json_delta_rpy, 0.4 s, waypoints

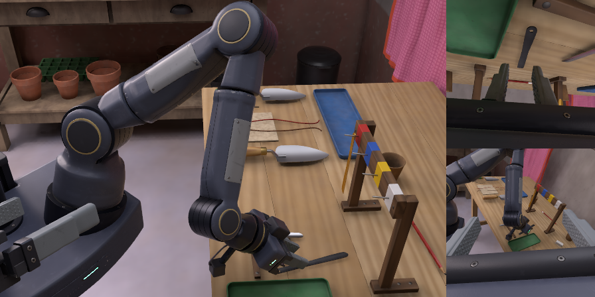R 393 -78 427, -14 97 -21, 91 21 35, 110. L 448 344 46, 36 64 -68, -87 50 0, 30. Camera 760 -226 773, -53 60 -60, 75 66 0

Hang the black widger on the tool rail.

{"right": {"position": {"x": 0.0, "y": 0.2, "z": -0.1}}, "left": {"position": {"x": 15.3, "y": 38.7, "z": -20.4}, "rotation": {"roll": -0.1, "pitch": 0.0, "yaw": -1.2}}}
